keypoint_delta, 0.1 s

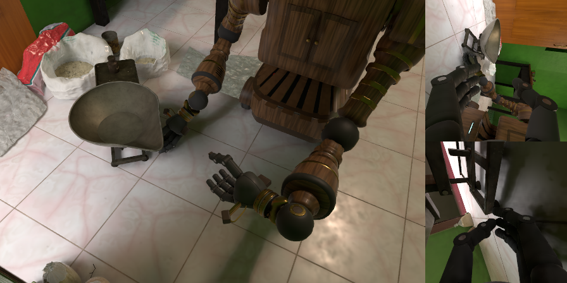R -175 927 729, -64 55 -54, 42 84 35, 0, tips 0 -8 144, 23 3 146, 0 6 147, -23 3 146. L 32 636 433, -68 22 70, -16 -98 15, 59, tips 0 39 145, 23 -38 146, 0 -37 147, -23 -38 146. Camera 967, 3 77 63, 100 -4 0

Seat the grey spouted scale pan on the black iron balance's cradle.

R497501499499501500500501500t500503499i500500500m500496499r500500500 L500500500499496501501504499t500500500i500500500m500500500r500500500
